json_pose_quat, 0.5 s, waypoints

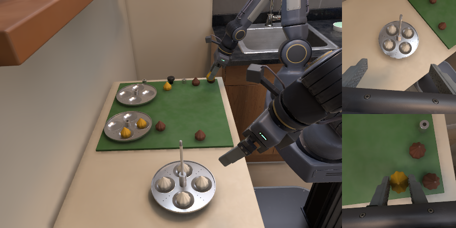R 366 -317 87, 44 -3 -90, -6 -100 0, 32. L 381 369 283, 44 -36 -82, -64 -77 0, 110. Base. Camera 496 783 659, 5 -81 -58, -100 -2 -6
{"right": {"position": [0.366, -0.317, 0.087], "rotation": [0.007, 0.974, -0.029, 0.224], "gripper": 0.032}, "left": {"position": [0.381, 0.369, 0.283], "rotation": [0.100, 0.897, -0.326, 0.283], "gripper": 0.110}, "base": [0.000, 0.000, 0.000]}

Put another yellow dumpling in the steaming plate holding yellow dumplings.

{"right": {"position": [0.524, -0.221, 0.094], "rotation": [-0.013, 0.973, 0.056, 0.222], "gripper": 0.030}, "left": {"position": [0.382, 0.370, 0.283], "rotation": [0.101, 0.897, -0.325, 0.283]}}
